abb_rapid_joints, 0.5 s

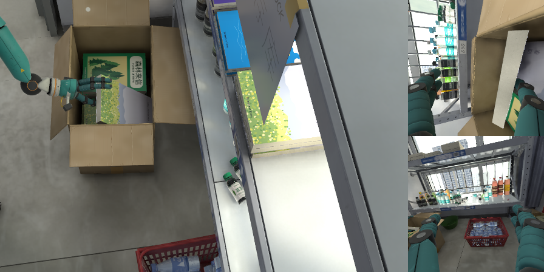R joints -12 15 56 138 120 -51 31, 331 -387 768, 91 41 -7, 40 -91 -8, 126, tips 0 -75 146, 12 74 147, -12 74 147. L joints 16 64 -33 104 -62 -50 127, 475 432 481, 94 18 -28, -28 -5 -96, 126, tips 0 77 143, 12 -71 147, -12 -71 147. Torso joints 230. Base. Camera 811 -599 2372, 1 44 -90, 99 13 8
T_ROB_R: MoveAbsJ [-12.0,15.0,55.6,137.8,120.1,-51.4,31.3], vmax, fine, tool0;
T_ROB_R: g_MoveTo 126.1;
T_ROB_R: Set_thumb [0.0,-74.9,145.6];
T_ROB_R: Set_index [11.5,73.7,146.7];
T_ROB_R: Set_middle [-11.5,73.7,146.7];
T_ROB_L: MoveAbsJ [16.3,64.1,-33.2,103.7,-62.1,-50.2,126.6], vmax, fine, tool0;
T_ROB_L: g_MoveTo 126.1;
T_ROB_L: Set_thumb [0.0,77.3,143.4];
T_ROB_L: Set_index [11.5,-71.1,146.5];
T_ROB_L: Set_middle [-11.5,-70.9,146.5];
Set_torso [229.8];
Set_base [0.0,0.0,0.0];

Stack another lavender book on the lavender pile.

T_ROB_L: MoveAbsJ [18.1,66.1,-33.6,104.7,-52.4,-47.3,120.8], vmax, fine, tool0;
T_ROB_L: g_MoveTo 107.5;
T_ROB_L: Set_thumb [0.0,72.6,145.8];
T_ROB_L: Set_index [11.5,-49.8,146.9];
T_ROB_L: Set_middle [-11.5,-49.6,146.8];
Set_base [0.2,0.0,0.0];
